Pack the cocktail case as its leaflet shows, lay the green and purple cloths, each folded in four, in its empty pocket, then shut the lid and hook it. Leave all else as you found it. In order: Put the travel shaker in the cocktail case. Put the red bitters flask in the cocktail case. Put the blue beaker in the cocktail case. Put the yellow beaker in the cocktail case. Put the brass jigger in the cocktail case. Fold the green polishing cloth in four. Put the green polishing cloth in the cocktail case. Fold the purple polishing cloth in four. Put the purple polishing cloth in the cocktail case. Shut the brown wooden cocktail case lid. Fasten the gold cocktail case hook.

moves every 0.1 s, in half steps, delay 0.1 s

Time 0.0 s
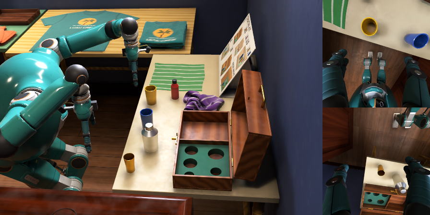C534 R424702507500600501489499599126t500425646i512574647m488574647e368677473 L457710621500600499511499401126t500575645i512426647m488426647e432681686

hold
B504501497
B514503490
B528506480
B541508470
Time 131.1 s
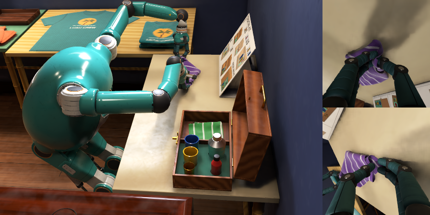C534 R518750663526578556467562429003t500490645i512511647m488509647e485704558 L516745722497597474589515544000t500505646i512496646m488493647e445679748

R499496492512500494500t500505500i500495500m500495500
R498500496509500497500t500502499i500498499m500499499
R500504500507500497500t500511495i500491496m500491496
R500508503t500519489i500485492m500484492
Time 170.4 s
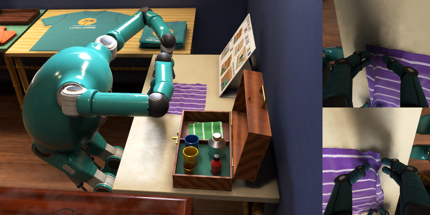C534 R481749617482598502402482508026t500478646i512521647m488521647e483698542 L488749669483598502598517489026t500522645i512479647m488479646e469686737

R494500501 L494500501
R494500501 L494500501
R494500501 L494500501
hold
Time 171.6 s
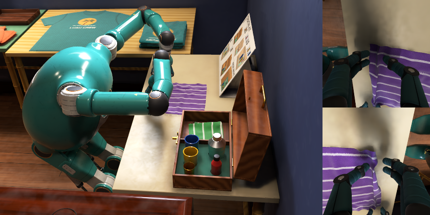C534 R479745617483599502402483508030t500476646i512523647m488523647e483695542 L487745669484599502598516489030t500524645i512477647m488477646e468684737

R562478477497510481500 L567478491497506483500
R571494471497508483500i500501500 L577496490497506483500
R571506471498506486500 L577506490499504484500
R555510477498504489500 L559510492501502488500e521506483
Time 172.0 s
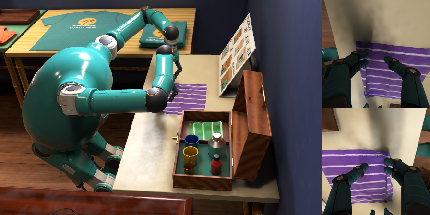C534 R491740613494600501401494514036t500473646i512526647m488526647e482691539 L500740667494600500599506485036t500527646i512474647m488474646e472684735

R534508487499500492500 L538508495500500493500e512500489
R515504493 L518504498
hold
hold
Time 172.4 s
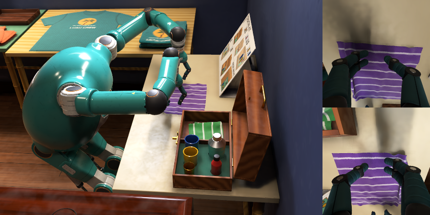C534 R500742609500600500401500515036t500473646i512526647m488526647e482691537 L509741665500600500599500484036t500527646i512474647m488474646e475685732

hold
R499506502 L500506500
R500516503500502500500 L498514499
R499530504 L498526496
R500542507 L498538496498502499500
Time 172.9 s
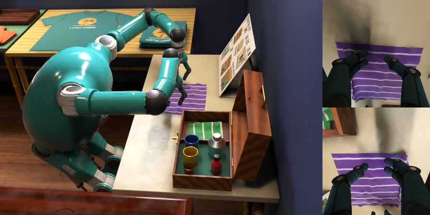C534 R500743609500600500401500516036t500473646i512526647m488526647e482692537 L509743665500600500599500485036t500527646i512474647m488474646e475686732

R500544507 L498538496
R498536506500502500500 L498532499500502500500
R498524503 L500522497
R499514502 L500512497
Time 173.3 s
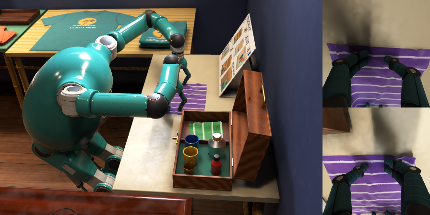C534 R500752611500600500401500517036t500473646i512526647m488526647e482697538 L509750665500600500599500483036t500527646i512474647m488474646e475689732

R502510501 L500508500
R503508500 Li500499501
Rm500502501 Lm500500501
Ri500501501 Lt500501500i500498501
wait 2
Ri500501501 L502506501
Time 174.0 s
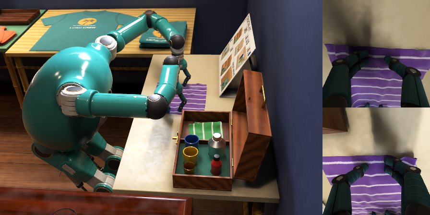C534 R499752611500600500401500517035t500473646i512526646m488525646e482697538 L509751665500600500599500483035t500527645i512475646m488474646e476689732

R500506500m500502501
Rt500505500i500496501m500496501 Lt500496500i500504500m500505500
R502504501 L500504500
Rt500506500i500495500m500495500 Lt500495500
R503506500t500506500i500495500m500494500 Lt500495500i500504500m500504500
Rt500505500i500495500m500494500 Lm500504500
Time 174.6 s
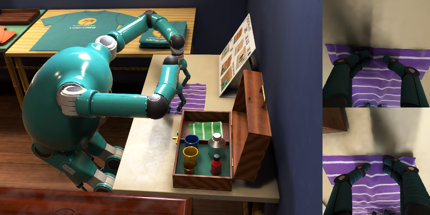C534 R499752611500600500401500517027t500478646i512522647m488522647e483697538 L508751664500600500599500483028t500524645i512478646m488478646e476689732

Rt500506500i500495500m500495500 L502506501t500496500i500504500m500504500
Rt500505500i500495500m500495500 Lt500496500m500504500
R501504498t500505500i500495500m500495500 Lt500496501i500503501m500504501
R501504498500500500500t500505500i500496500m500495500 Lt500496501i500503501m500504501
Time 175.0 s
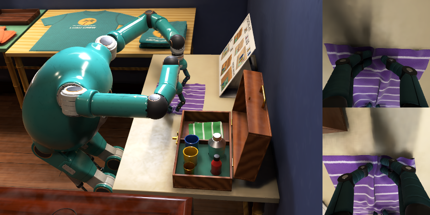C534 R499752611500600500401500517016t500484646i512517646m488516647e483697538 L509751664500600500599500483021t500519645i512482646m488482646e476689732

R501506498t500505500i500496500m500495500 Lt500495500i500504500m500504500
Rt500505500i500496500m500495500 L499506502t500494500i500505500m500505500
Rt500505500i500496500m500495500 Lt500494500i500505500m500505500
Rt500505500i500496500m500495500 Lt500495500i500504500m500505500
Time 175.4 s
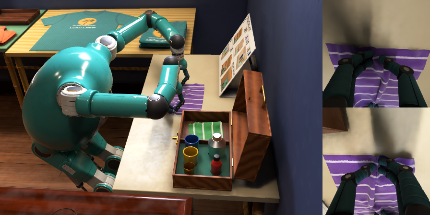C534 R500752611500600500401500517003t500491645i512511646m488510646e482697538 L509751664501600500599499483010t500513646i512486646m488487647e476689732

Rt500505500i500496500m500495500 Lt500494500i500504500m500505500
Rt500503500i500496501m500494500 Lt500499499i500505500m500506499
R501506498t500500499i500495500m500499499 L500506500m500502499
R501506498t500500499i500494500 Li500505500m500501499
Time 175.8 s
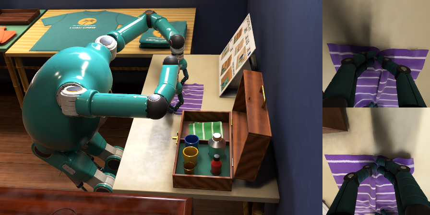C534 R499752611500600500401500517000t500493646i512509647m488508647e482697538 L509751664501600500599499483004t500511647i512490646m488489648e475689732

Ri500493499m500500499 L502504501i500505500
Rt500505498i500496499m500496499 Lt500499500i500505500
Rt500515493i500490495m500489496 L502506501i500505500
Rt500523487i500483491m500482492 Lt500494497i500503498m500505498
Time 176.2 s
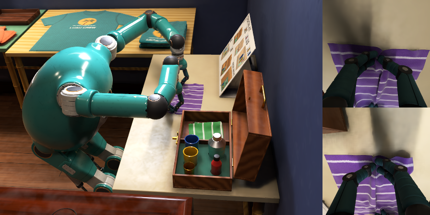C534 R499752611500600500401500517000t500491646i512505647m488507647e482697538 L509751664500600500599500483003t500512646i512496647m488489647e476689732

Rt500526484i500481489m500481490 Lt500485493i500510495m500512495
Rt500525485 Lt500476487i500516490m500519491
Lt500475486i500517490m500520491
hold
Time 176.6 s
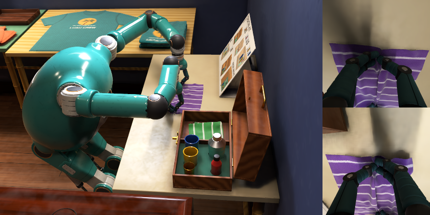C534 R499752611500600500401500517000t500493645i512505646m488505646e482697538 L509751664500600500599500483000t500508644i512498645m488495644e476689732

Lt500479488m500513494
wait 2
R504492498 L502490501
R508476499 L504476501
R513450502 L513454499
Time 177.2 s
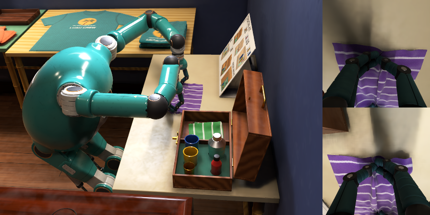C534 R500751611500600500401500517000t500493645i512504646m488505646e482697538 L509750665500600500599500483000t500507644i512498645m488496644e476689732

R519432501500498500500 L517436497
R530420502500496500500 L524424497500496500500
R542418500500494500500 L531420497502494501500
R552418499500492500500 L540420499502492501500
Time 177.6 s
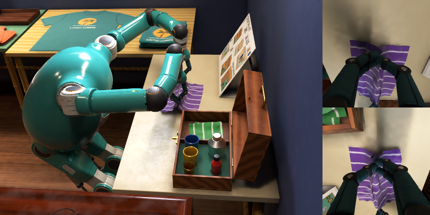C534 R505736611500600500401500515000t500494645i512504646m488505646e482690540 L513736664500600500599500485000t500507644i512498645m488496644e477686730

R560420501500490500500e493436531 L543422498500490500500
R565430501500488500500e494440540 L546432500500488500500
R566446500500488500500 L546446500500488500500
R554478499500492500500 L539478500500492500500
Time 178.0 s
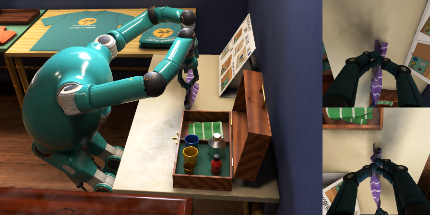C534 R519720611500600500400500508000t500494645i512504646m488505646e482678546 L522720664499600500600501492000t500507644i512498645m488496644e481681724

R534502500500494497500 L523504499501494498500
R497528500 L490528500e493504510
R464542499 L458542500e477506530
R441554500 L438552501500498500500e468506539
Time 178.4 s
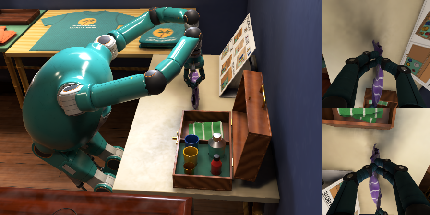C534 R524721611500600500400500504000t500494645i512504646m488505646e482678550 L526721664500600500600500496000t500507644i512498645m488496644e483681722

R433558502 L431558501
R431562501 L428562501
R431566501 L428564501
R430566502 L431564501
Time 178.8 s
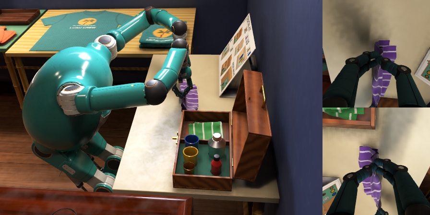C534 R508735611501600500400501504000t500494645i512504646m488505646e482684542 L509735664500600500600500497000t500507644i512498645m488496644e477683730

R434560500 L436560501
R443552502 L443552502
R453544501 L453542501
R470530501 L467528502
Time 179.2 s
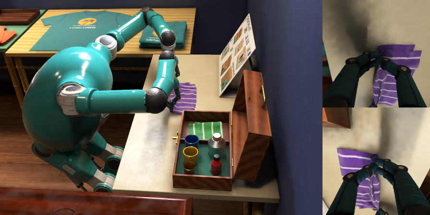C534 R495747612501600500400501504000t500494645i512504646m488505646e482690538 L496747665500600500600500497000t500507644i512498645m488496644e472686735

R483516500i500482490 L480518501i500516491
R493506500t500516490i500489493m500490494 Lt500487493i500509495m500506497
Rt500499497i500504498m500504498 Lt500502499i500494500m500494501
Rt500487500i500514500m500514500 L500500500t500512501i500483501m500485502
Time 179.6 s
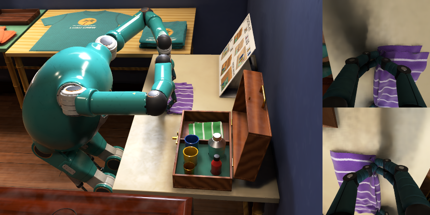C534 R491750612500600500400500504000t500494645i512505646m488505646e482693537 L493750665500600500600500497000t500507644i512497645m488496644e470686736

Rt500484501i500515501m500515501 Lt500515502i500482501m500484502
Ri500513502m500512502 Li500486501
Rt500495501i500505501m500505501 Lt500505501i500494501m500495501
Li500499500
